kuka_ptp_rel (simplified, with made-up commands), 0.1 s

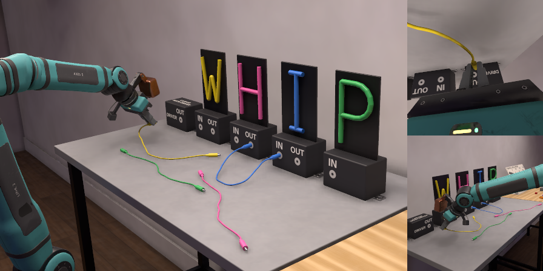R joints -42 -18 124 -16 37 25, 486 327 64, 57 28 -77, -44 90 0, 11. Camera 108 -1462 579, 29 91 -30, 94 -32 -6

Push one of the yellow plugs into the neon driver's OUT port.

PTP_REL {A1 -0.01, A2 1.24, A3 -0.77, A4 -2.28, A5 0.46, A6 3.18}
GRIP(0.0)
